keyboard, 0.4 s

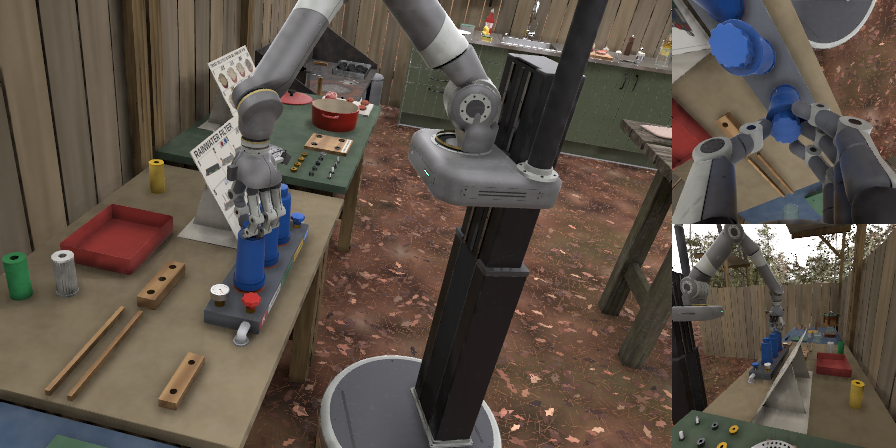R -119 602 1057, 0 100 0, 70 0 -71, 36, tips 0 -28 176, 30 18 177, 0 31 179, -30 19 176. Base. Camera 813, 6 48 87, 99 -12 0

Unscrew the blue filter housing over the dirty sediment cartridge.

> r1 s2 q40 x15
